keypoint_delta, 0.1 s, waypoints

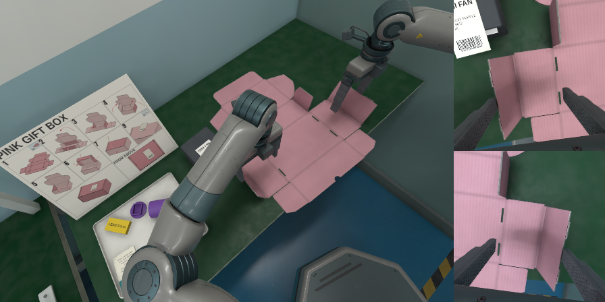R 341 596 504, -3 100 -2, 82 3 58, 117. L 22 596 275, 3 100 2, 81 -3 59, 117. Base. Camera 1441, -10 87 48, 99 12 0

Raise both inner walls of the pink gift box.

R470513475467467474453521466 L530513516533467523547521533 B500500500
